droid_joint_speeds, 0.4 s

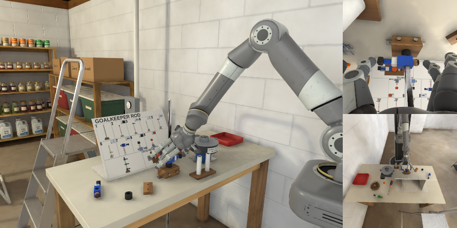R joints 8 36 4 109 -44 6 -45, 720 -54 89, 51 -6 -86, 17 99 3, 127, tips 0 -76 176, 30 116 164, 0 74 178, -30 117 163. Torso joints 711. Base. Camera 47 818 546, 61 -77 -22, -78 -62 2

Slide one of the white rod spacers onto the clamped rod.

[0.09, -0.15, 0.11, 0.10, 0.00, 0.08, -0.06, 0.16, 0.000, 0.000, 0.000, 0.000, 0.011, -0.009, 0.000, 0.000, 0.000, 0.000, 0.008, -0.007, 0.000, 0.000, 0.000, 0.000]
